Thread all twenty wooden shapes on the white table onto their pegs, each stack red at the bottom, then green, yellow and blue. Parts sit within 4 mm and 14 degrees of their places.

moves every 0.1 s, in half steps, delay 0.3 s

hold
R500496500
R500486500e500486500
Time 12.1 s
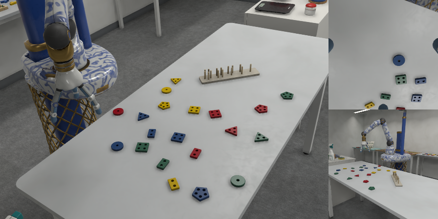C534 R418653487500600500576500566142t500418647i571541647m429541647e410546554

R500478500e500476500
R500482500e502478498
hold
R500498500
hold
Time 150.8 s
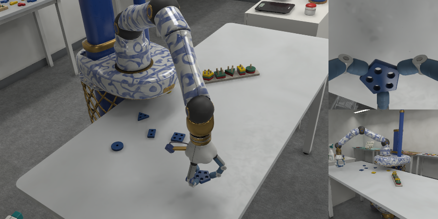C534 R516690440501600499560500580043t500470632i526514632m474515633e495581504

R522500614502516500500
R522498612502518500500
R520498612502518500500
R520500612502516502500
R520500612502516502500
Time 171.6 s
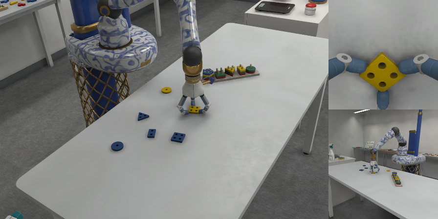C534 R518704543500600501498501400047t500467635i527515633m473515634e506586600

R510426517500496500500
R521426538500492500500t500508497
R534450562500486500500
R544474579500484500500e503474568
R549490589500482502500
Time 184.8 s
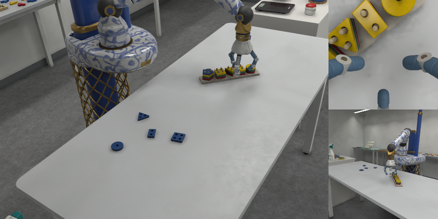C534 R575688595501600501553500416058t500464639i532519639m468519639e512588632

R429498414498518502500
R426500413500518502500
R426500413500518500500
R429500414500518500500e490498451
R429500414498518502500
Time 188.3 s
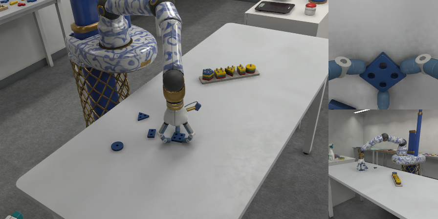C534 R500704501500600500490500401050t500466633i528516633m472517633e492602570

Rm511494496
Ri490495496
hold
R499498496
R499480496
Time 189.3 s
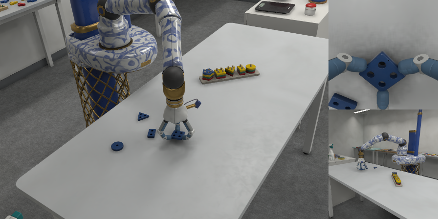C534 R500699501500600500490500401047t500467637i527515633m473515633e492598572

R548492593500486502500
R548498595502486502500
R548500597502486500500
R548500597502484500500t500509496i491496497
R548500597500484502500
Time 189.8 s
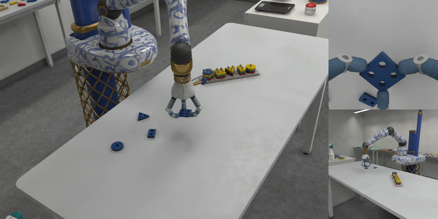C534 R509688519500600499498499400047t500467637i527515633m473515634e499584588

R548498595500486502500e515482571
R548498597502486500500e513484569
R550500594502484500500
R550500594500484500500
R548500595500486500500
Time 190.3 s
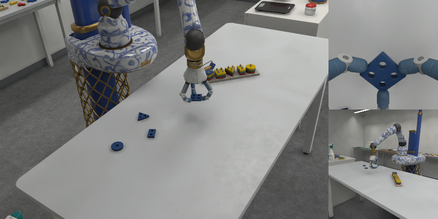C534 R522688545500600499512499401047t500468636i527515633m473516634e503576606

R548498597502486500500
R548500595502486500500e502498564
R550500594500484500500
R550500594500484500500
R550498594502486500500
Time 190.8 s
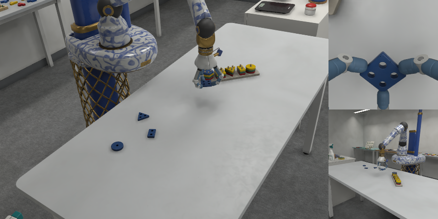C534 R534688571500600500525500403047t500468636i527515633m473516634e504572623

R546500591502488500500
R543500585500488500500
R535500566500492500500
R522500544502494500500i491496497m509494497
R511502521
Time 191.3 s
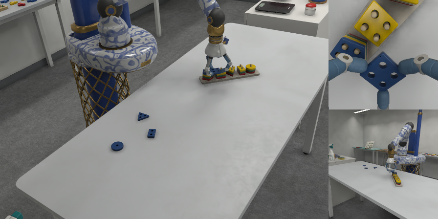C534 R547688596500600500538500408047t500468636i527515633m473516634e504573639

R503506508
R500506502
hold
hold
hold
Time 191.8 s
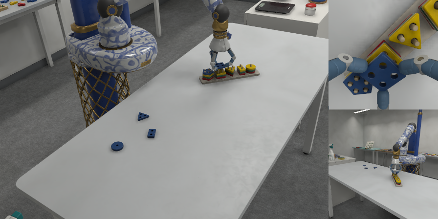C534 R552689607500600500543500409047t500468636i526516634m472516634e504574644

R500504498
R502508498
R502510498500498500500e507512505
R502508498e507512505
R500508500e504508501
R500510500e504504498
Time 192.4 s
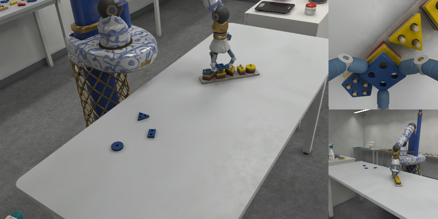C534 R553690607500600501543501409047t500468636i526516634m472516635e504575644

R500510500
R500508500
R500508500
hold
hold
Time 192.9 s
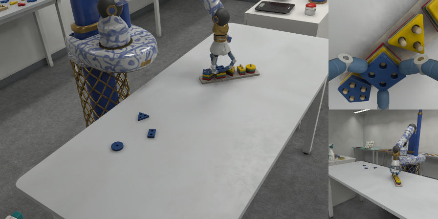C534 R553693606500600501543501410047t500468636i526516634m472516635e506577644

hold
Rt500506497i495497499m507496498
Rt500501500i499499500m501499500
Rt500499501i501500500m499500501
Rt500498502i501501499m499500502
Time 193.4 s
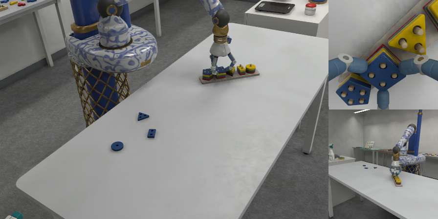C534 R553694607500600501543501410047t500468636i526516634m472516635e506578644

Rt500498503i501501499m499501503
Rt500498503i502501501m498501504
hold
Rt500500499i504502504m499500500
R500492500t500500498
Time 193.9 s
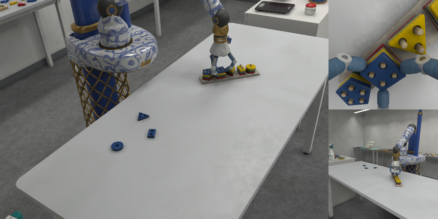C534 R553694606500600501543501410052t500466639i528517634m470517638e506577644

R500478500t500499498i502501502m500500498
R496468497t500502496i495497495m502499495
R489472491500496500500t500504494m503498494
R473484481500488500500i495497496m504498495
R451492464500480500500i496497499m504498498
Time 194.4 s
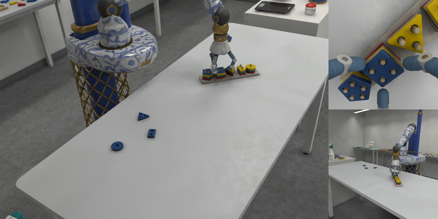C534 R553691606500600501543500410056t500465638i532519638m469518638e505576644

R431498450500474502500m504498500
R416500440500472502500t500501500e482468454
R411498435500472500500t500502500e479468446
R409498433500470500500t500503500
R409498433500470502500t500500501i497498498m503498498
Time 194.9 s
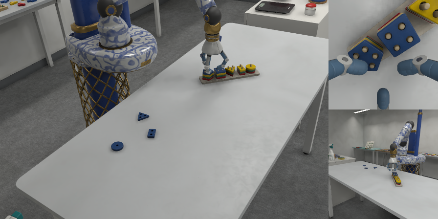C534 R541688597500600500557500418043t500469632i525514633m475514633e501569639

R409500433500472502500t500501500i499500500m500500499
R409500433500472502500i500501500m499500500
R409500433500470500500i501501501e469482433
R409500433500470500500m499501501
R411498433500470502500
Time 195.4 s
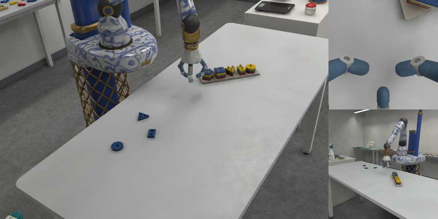C534 R517688579500600501576500436039t500471633i523513632m477513632e494560622

R411500433500470502500
R411500433498472500500
R409500433498472500500
R409500431500470500500
R413510432500470502500e458510437
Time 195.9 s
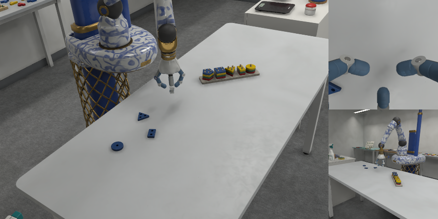C534 R494688561500600501591500459040t500472632i524514633m476514633e484556603

R418532438500472502500e463526430
R429544446500474500500e464534426
R449542460500480500500
R469532478498486500500
R487516492
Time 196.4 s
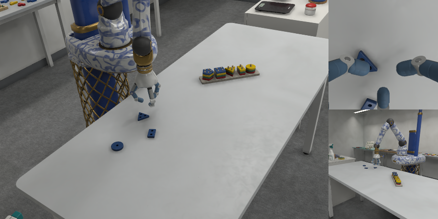C534 R470692543500600501599500484040t500472632i524514633m476514633e472558584

hold
hold
hold
R502508498
R501518496
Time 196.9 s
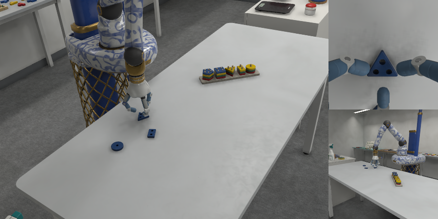C534 R465698538500600500600500493040t500472632i524514633m476514633e467563575

R501524496500498500500
R502526498
R502524498
R500522500
R500512500
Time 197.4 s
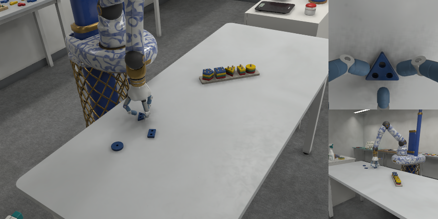C534 R465702538500600500600500493040t500472632i524514633m476514633e467565572

hold
Rt500506500i495497500m505497500
Rt500512500i491494500m509495500
Rt500506500i495497500m505497500
Rt500501499i497498498m503498498
Rt500503497i494496495m506496495
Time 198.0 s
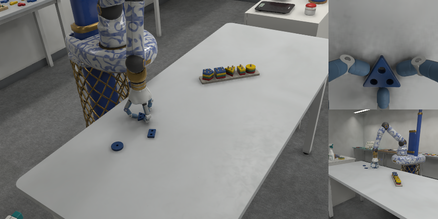C534 R465705537500600500600500493038t500473632i523513632m477514632e467568570

Rt500505496i491495494m509495494
hold
Rt500507497i491495495m509495495
R500490500m509495496
R500472500
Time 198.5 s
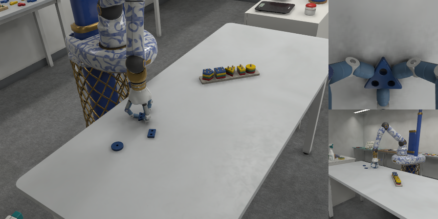C534 R465705537500600500600500493027t500478631i519510631m481511631e467568570

R507448505t500506497
R520426514500496500500
R542430529500490500500
R564458546500486500500
R582482558500484500500e544484559
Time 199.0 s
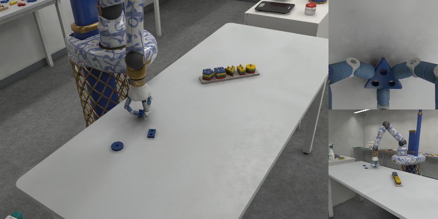C534 R466700538500600500600500493027t500479631i518511631m481511631e467564573

R588494561500482500500e547494555
R591498565502480500500
R591500565502480500500
R593500565500480500500
R593500565500480500500
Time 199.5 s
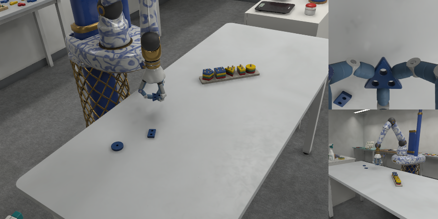C534 R483689550500600499600500506027t500479631i518510631m481511631e475556590

R591500565500480500500
R591500563500480500500
R593500565502480498500e537514552
R593500565502480498500e535516552
R593500565500480500500
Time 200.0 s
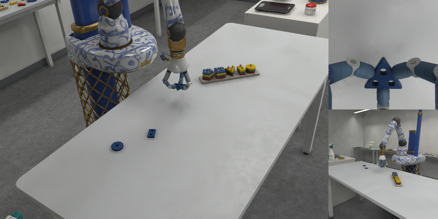C534 R507689568499600500597501524027t500479631i518510631m481511631e486557604

R593500565500480500500
R591500565500480498500
R591500563502480498500
R593500563502480498500
R593500565500480498500
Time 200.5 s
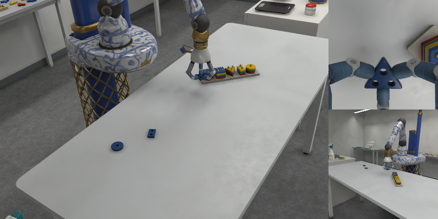C534 R532689586499600500591501542027t500479631i518510631m481511631e495562618

R589500565500480498500e529538541
R584500560500482500500
R571500548502486500500
R548500532502490498500i491495496m510495494
R527502519
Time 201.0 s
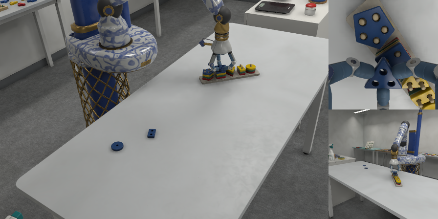C534 R556689603500600500582501558027t500479631i518510631m481511631e503570628

R511506509500498498500
R502506500
hold
hold
hold
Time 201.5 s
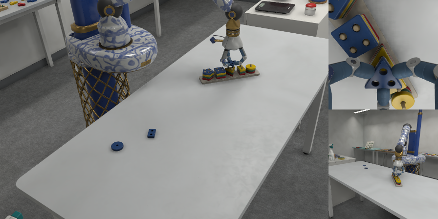C534 R567690612500600500577500564027t500479631i519511632m482511631e507577631

R500502500
R498506498
R496510497500502500500
R498510496
R500510498
R500510500
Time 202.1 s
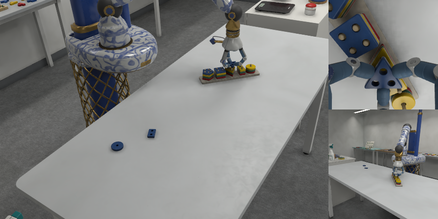C534 R567691611500600500577500564027t500479631i519511632m482511631e507577631

R500508500
hold
hold
hold
Rt500504498i494497497m506496497
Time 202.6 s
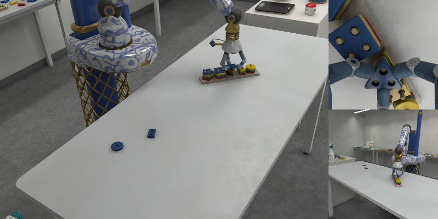C534 R567694611500600500577500563027t500479631i519511632m482511631e508579631

Rt500501500i499499500m501499500
Rt500499500i501500500m499500500
Rt500498500i501501500m499501500
Rt500498499i501501499m499501499
hold
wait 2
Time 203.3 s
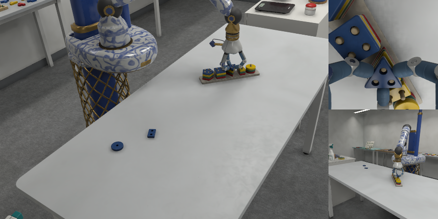C534 R567694611500600500577500563030t500477632i520511632m480512632e508579631

R500494500t500496501i504502501m496502501
R500480500
R496472497t500496501i504502501
R486478488m498501501
R472490471500502500500
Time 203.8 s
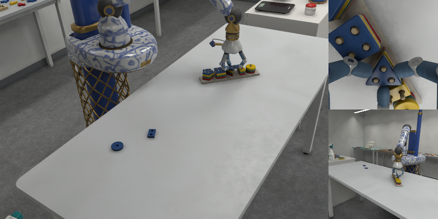C534 R567694611500600500577500563033t500475631i521512632m479512631e508579631

R453496449
R435498434500504500500e482472468
R428498424500506500500
R425500421500506502500
R423500417500506502500
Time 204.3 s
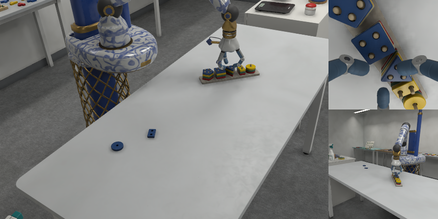C534 R561689605500600500578500563041t500471632i525514632m475514633e504573627

R421500417500508502500
R423498419498510500500
R424500421498510500500e476486457
R424498421500508502500e476490455
R423500419500508502500e473494449
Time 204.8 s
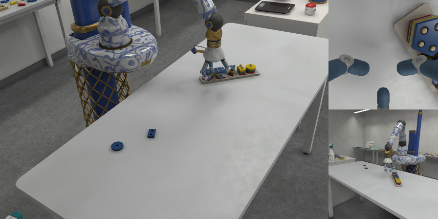C534 R543689586500600500581499559041t500471632i525514632m475514633e498566615

R425500419500510500500e471494447
R423500419500510500500
R423498419500508500500
R423500419500508500500
R425500419498510502500
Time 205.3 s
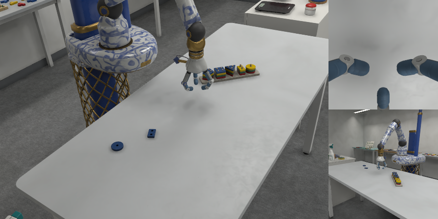C534 R521689562500600500586500551041t500471632i525514632m475514633e491563601

R425500421498510502500
R425498421500508500500e470510453
R423500419500508500500
R425500419500508500500
R427508420498506500500
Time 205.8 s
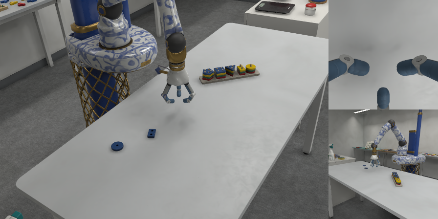C534 R501689540500600500590500543041t500471632i525514632m475514633e482563586

R428524424498504500500
R439536435500504500500
R458538455
R475530475498502500500
R489516489
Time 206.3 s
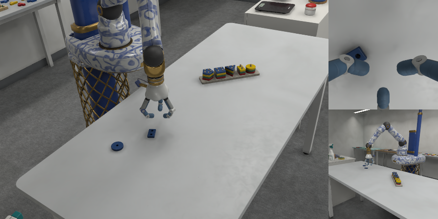C534 R482692519500600500592500538041t500471632i525514632m475514633e472569572

hold
hold
hold
hold
R502508500
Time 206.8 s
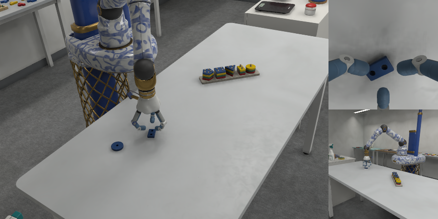C534 R475698511500600500593500537041t500471632i525514632m475514633e469575566

R504518498
R502524498e509520493
R500526498
R500526500
R500520500
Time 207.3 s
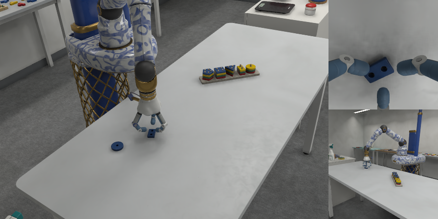C534 R476700511500600500593500537041t500471632i525514632m475514633e470576565

R500512500
hold
Ri500501501
Rt500504501i498500501m502499501
Rt500506501i493497501m507496501
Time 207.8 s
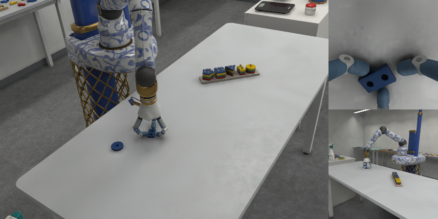C534 R476705511500600500593500537041t500471632i525514632m476514632e471580563

Ri491495501m508495501
Ri496498500m504498500
Rt500498500i496498500m499500500
Rt500501498i497498498m504498498
Rt500504497i493496495m508495495
Rt500507496i491495494m512493493
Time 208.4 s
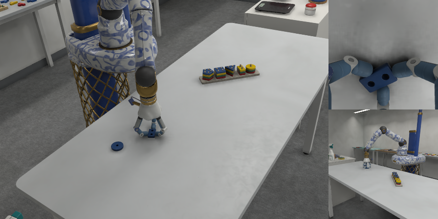C534 R476705511500600500593500537030t500476633i519511633m480512633e471580563

Ri492496495m511493494
Ri494496497m508494496
R500498502m506493496
R502482502
R502464502t500506497i496499498m505493497
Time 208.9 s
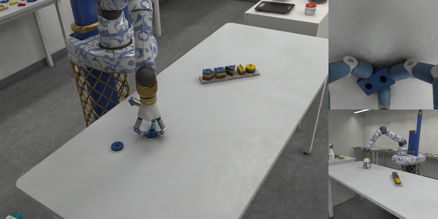C534 R476705511500600500593500537025t500476631i515509630m484511630e471580563

R511440511t500505498i498500500m503494499
R525426523m503494498
R544440543500498500500t500505497m504493497
R560468561t500506497i497498498m506493496
R574490571502496500500t500507496i496498497m506492495e541478551
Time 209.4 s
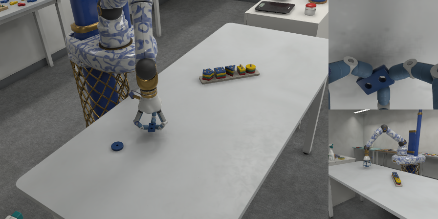C534 R478696513500600500593500537026t500476632i515508631m482511632e470575566

R576498577502494500500m507492495
R578500579500492500500
R578500577500492500500t500505497i499500500m504493497
R578500577502492500500i500500501
R578500577502492500500
